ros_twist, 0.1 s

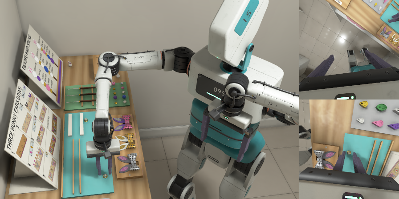R 507 -269 46, 0 0 -100, 75 -66 0, 30. L 347 136 358, 0 0 -100, 0 -100 0, 128. Base. Camera 1140 437 1235, -60 -47 -65, -64 77 4

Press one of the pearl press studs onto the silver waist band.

right_twist: {linear: {x: -0.010, y: 0.001, z: -0.060}, angular: {x: 0.00, y: 0.00, z: 0.00}}
right_gripper: {position: 0.030}
left_twist: {linear: {x: 0.000, y: 0.000, z: 0.000}, angular: {x: 0.00, y: 0.00, z: 0.00}}
left_gripper: {position: 0.128}
cmd_vel: {linear: {x: 0.000, y: 0.000}, angular: {z: 0.00}}
